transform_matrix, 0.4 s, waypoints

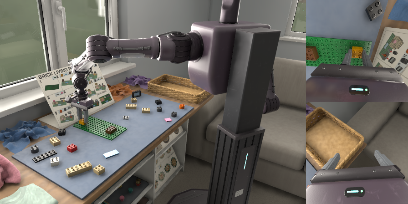R 451 -314 157, 65 -18 -74, -26 -96 1, 110. L 419 549 50, 0 0 -100, 84 55 0, 31. Base. Camera -782 768 683, 81 -42 -41, -45 -89 3
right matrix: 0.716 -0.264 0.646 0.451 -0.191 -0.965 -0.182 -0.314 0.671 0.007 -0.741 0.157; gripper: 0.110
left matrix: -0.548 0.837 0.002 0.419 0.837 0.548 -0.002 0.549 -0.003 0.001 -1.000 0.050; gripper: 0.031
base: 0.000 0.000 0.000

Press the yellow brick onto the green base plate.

right matrix: 0.715 -0.264 0.647 0.450 -0.191 -0.965 -0.182 -0.314 0.673 0.007 -0.740 0.157
left matrix: -0.552 0.834 -0.001 0.419 0.834 0.552 0.000 0.549 0.000 -0.001 -1.000 0.045; gripper: 0.001
